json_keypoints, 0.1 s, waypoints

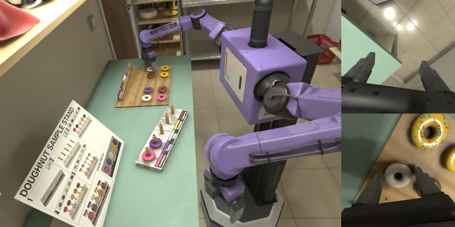R 431 -622 32, 0 0 -100, -52 86 0, 70. L 334 440 171, 0 0 -100, -34 94 0, 94. Base. Camera 472 741 780, -7 -76 -65, -98 18 -10
{"right": {"points": [431.3, -622.8, 151.9, 454.2, -660.7, 31.8, 408.0, -584.0, 32.1]}, "left": {"points": [334.3, 439.7, 290.9, 314.5, 493.5, 171.1, 353.7, 386.4, 170.8]}, "base": [0.0, 0.0, 0.000]}

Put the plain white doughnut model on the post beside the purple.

{"right": {"points": [429.8, -622.1, 142.6, 452.9, -660.1, 22.5, 406.7, -583.4, 22.7]}, "left": {"points": [333.4, 439.6, 290.0, 314.0, 493.0, 169.9, 352.5, 385.7, 170.1]}, "base": [0.2, 0.1, 0.001]}
